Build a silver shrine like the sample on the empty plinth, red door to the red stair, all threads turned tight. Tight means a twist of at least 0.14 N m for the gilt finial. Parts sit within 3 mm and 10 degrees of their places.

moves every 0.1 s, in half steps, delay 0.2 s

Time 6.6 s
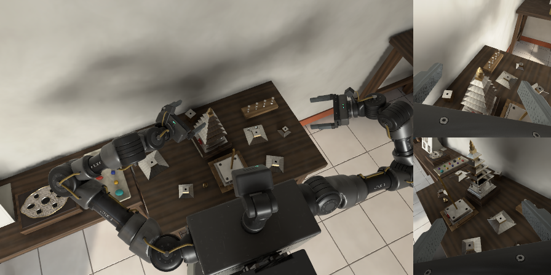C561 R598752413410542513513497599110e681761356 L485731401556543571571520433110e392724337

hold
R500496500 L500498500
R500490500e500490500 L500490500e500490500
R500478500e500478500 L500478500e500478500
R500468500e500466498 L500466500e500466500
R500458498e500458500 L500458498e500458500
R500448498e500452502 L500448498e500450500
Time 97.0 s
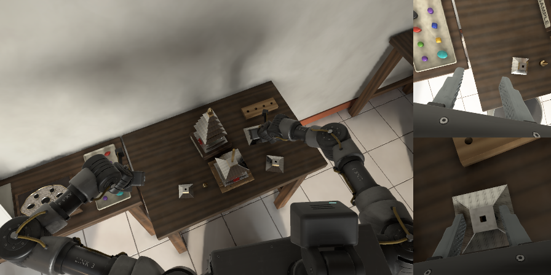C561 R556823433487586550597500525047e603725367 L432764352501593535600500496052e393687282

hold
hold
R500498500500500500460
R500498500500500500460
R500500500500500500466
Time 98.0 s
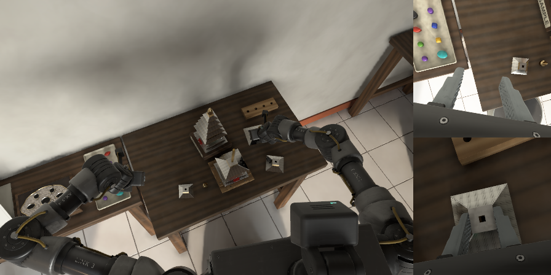C561 R556824433488586550597500525033e602725367 L432764352501593535600500496052e393687282

R500454494
R498442482500498500500
R495430466500496500500e538440521
R495420450500496500500e544434519
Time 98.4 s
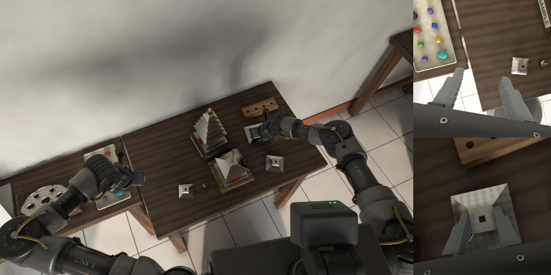C561 R555816431487586550597500525033e607719369 L432764352501594535600500496052e393687282

R493410436500496500500e540426517
R491398428498496500500e538426513
R490394424498494500500e528426509
R490390422500494500500e520424504
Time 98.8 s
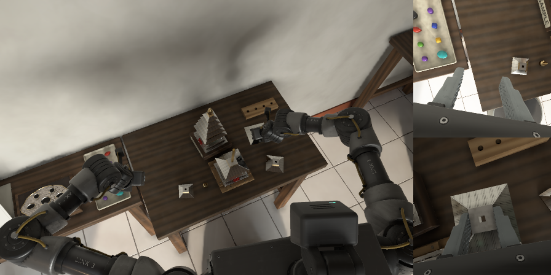C561 R554801422486585550596500528033e614709372 L432764352501594535600500496052e393687282

R490392422500494500500
R490392422
R490390422498496500500
R488392420498494498500
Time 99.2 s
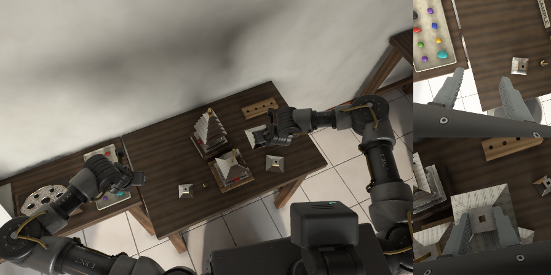C561 R552777404483585549595500531033e619690374 L432764352501594535600500496052e393687282

R476404416500494498500e454394489
R460420409500494498500e424390482
R442456409500494498500e394406476
R428490415498492498500e384448476
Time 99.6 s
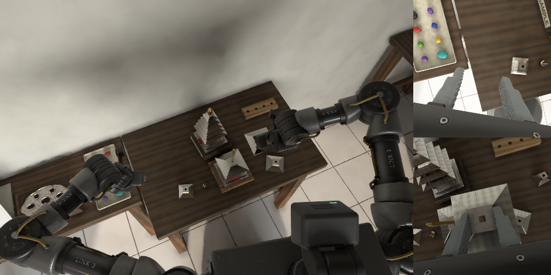C561 R548758388481585549594500535033e611671372 L433764352501594535600500496052e393687282

R429516433e394486482
R441526453498496500500e416512486
R459524469
R474516479500496502500
